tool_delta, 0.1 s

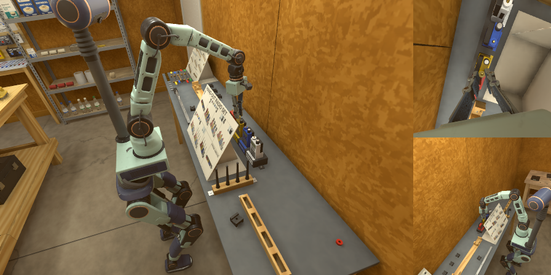R 110 584 938, 5 100 -4, -64 0 -77, 17. Base. Camera 1590, -5 61 79, 100 9 0

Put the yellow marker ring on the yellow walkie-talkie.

R499500510500500500483 B500500500
